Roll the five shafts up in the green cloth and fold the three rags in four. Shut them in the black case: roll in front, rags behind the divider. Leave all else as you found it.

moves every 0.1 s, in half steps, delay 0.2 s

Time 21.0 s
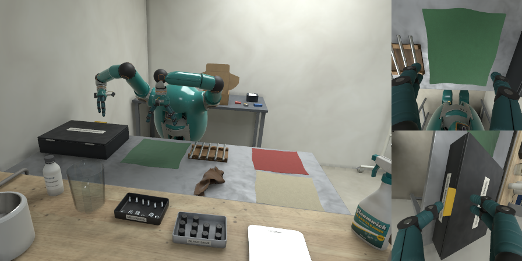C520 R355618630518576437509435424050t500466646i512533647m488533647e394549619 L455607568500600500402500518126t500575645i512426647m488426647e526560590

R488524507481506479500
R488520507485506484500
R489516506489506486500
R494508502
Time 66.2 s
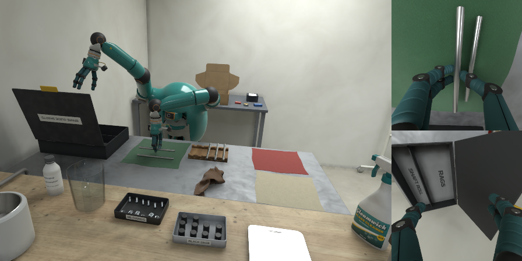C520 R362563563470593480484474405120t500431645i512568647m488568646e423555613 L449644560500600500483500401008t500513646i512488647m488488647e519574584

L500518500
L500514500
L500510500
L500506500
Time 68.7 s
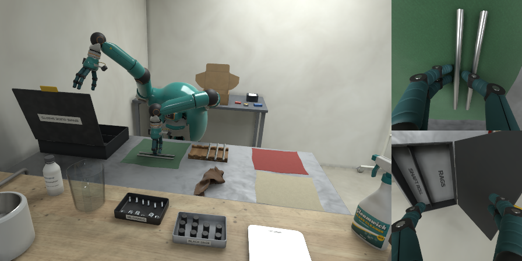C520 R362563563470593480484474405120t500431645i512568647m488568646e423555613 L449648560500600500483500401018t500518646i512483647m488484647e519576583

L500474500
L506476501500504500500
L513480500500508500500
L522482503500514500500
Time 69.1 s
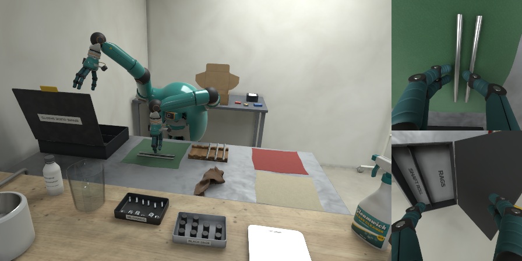C520 R362563563470593480484474405120t500431645i512568647m488568646e423555613 L449643560500600500483500402021t500520646i512482647m488482647e519574584

L528482503500518500500
L538482503500524500500
L546482504500528500500
L551484503500532500500
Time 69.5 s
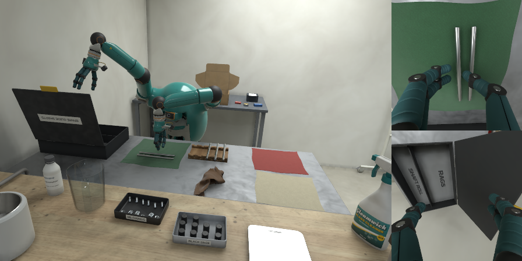C520 R362563563470593480483474405120t500431645i512568647m488568646e423555613 L455639560500600500469500405021t500520646i512482647m488482647e526572584

L554484504502534499500
L558486506502536499500e554488511
L561486506500538500500e558490513
L561488506500538500500
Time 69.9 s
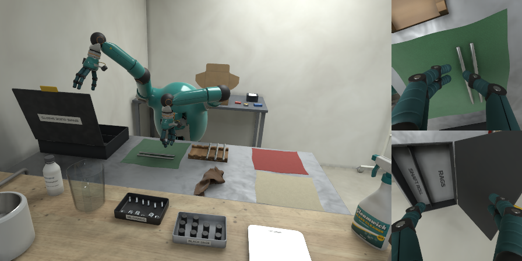C520 R362563563470593480484474405120t500431645i512568647m488568646e423555613 L465636561500600500449500414021t500520646i512482647m488482647e535571585

L562490505502536499500
L559492504500536497500
L558494506499534498500
L555498505500532500500
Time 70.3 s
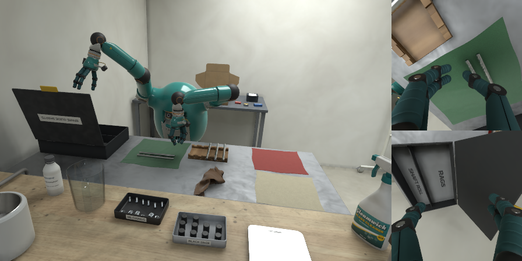C520 R362563563470593480484474405120t500431645i512568647m488568646e423555613 L480633562500600500425500434021t500520646i512482647m488482647e550570589

L551500503502530499500
L549500505502530499500
L551502506502532499500
L554504504500534497500
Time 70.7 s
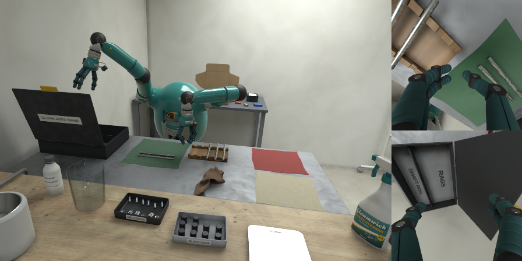C520 R362563563470593480484474405120t500431645i512568647m488568646e423555613 L492633563500600500412500453021t500520646i512482647m488482647e561571592

L556506504500536497500
L556508504502538496500e538504523
L555510505501538494500e537502524
L553510507501536494500e534502524
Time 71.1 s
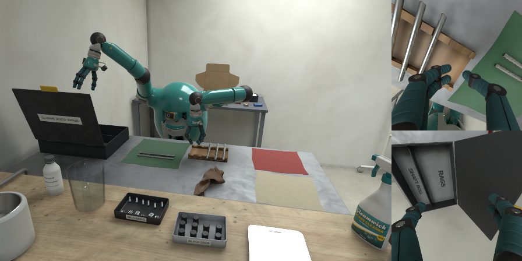C520 R362563563470593480484474405120t500431645i512568647m488568646e423555613 L502634564501600500403501474021t500520646i512482647m488482647e568573596

L552510505501534494500
L546512504502532496500
L540512502500528497500
L532512503500522497500
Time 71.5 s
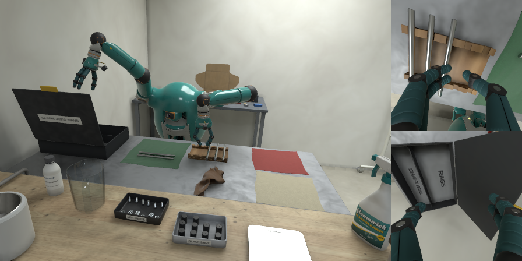C520 R362563563470593480484474405120t500431645i512568647m488568646e423555613 L515636565505600500400505504021t500520646i512482647m488482647e577574602

L522514503500516497500
L514514502500510497500
L506516501
L503522500
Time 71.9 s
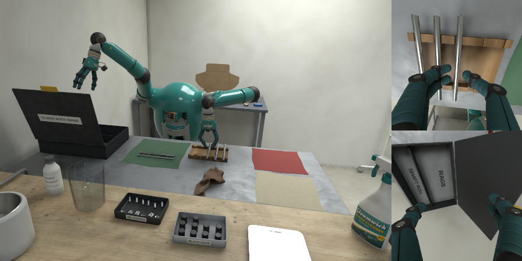C520 R362563563470593480484474405120t500431645i512568647m488568646e423555613 L520639565507600499402507517021t500520646i512482647m488482647e580575605

L500528500
L500526500
L500522500
hold
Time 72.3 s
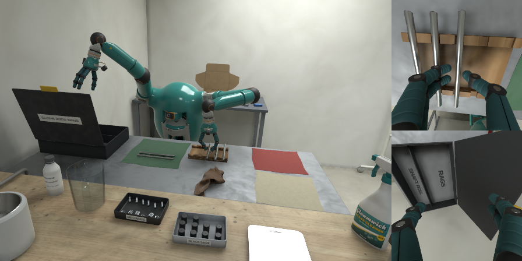C520 R362563563470593480483474405120t500431645i512568647m488568646e423555613 L520644565507600499402507517021t500520646i512482647m488482647e580577604

L499504498
hold
L500500500
Lt500495499i500506499m500506499
Lt500494499
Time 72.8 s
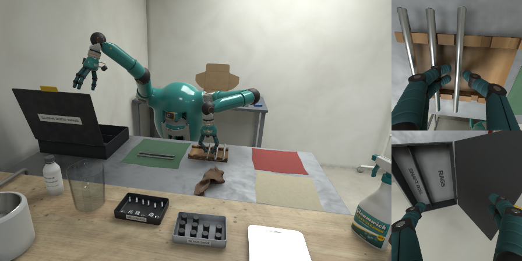C520 R362563563470593480484474405120t500431645i512568647m488568646e423555613 L520646565507600499402507517021t500520646i512482647m488482647e580578604

Lt500494500i500506500m500506500
Lt500499500i500502500m500502500
Lt500497499i500502499m500502499
Lt500495498i500504498m500504498
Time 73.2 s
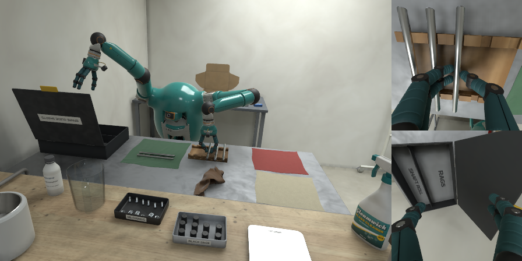C520 R362563563470593480484474405120t500431645i512568647m488568646e423555613 L520646565507600499402507517010t500514646i512487647m488487647e580578604

hold
Lt500495498i500504499m500504499
hold
hold
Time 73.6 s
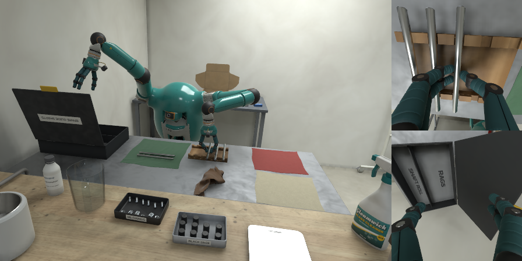C520 R362563563470593480484474405120t500431645i512568647m488568646e423555613 L520646565507600499402507517009t500514645i512488646m488488646e580578604

hold
hold
L500494500
L500488500
L500482500
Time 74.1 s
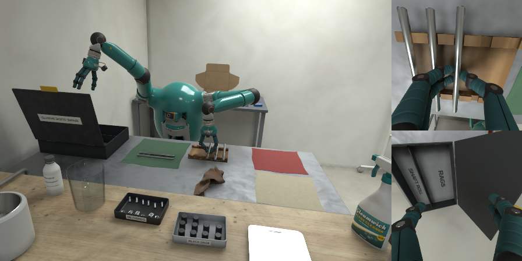C520 R362563563470593480484474405120t500431645i512568647m488568646e423555613 L520646565507600499402507517008t500513645i512488647m488488647e580578604

L498480501
L497480500
L497482500
L493486501500496500500
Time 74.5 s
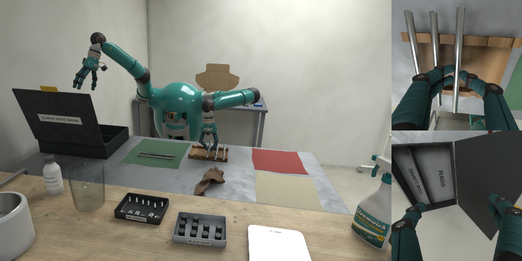C520 R362563563470593480484474405120t500431645i512568647m488568646e423555613 L520642565507600499402507517008t500513645i512488647m488488647e580577604

L486488501500492503500
L476488501500486503500
L467488500500482503500
L460488501500476503500e474488483
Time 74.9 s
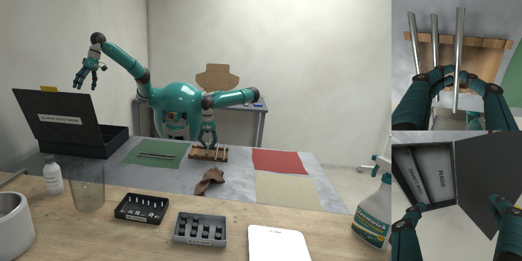C520 R362563563470593480484474405120t500431645i512568647m488568646e423555613 L517639566506600499401506511008t500513645i512488647m488488647e579576603

L453490501500472503500e470486481
L447490501498468504500
L444490500499466506500
L443490502499464506500
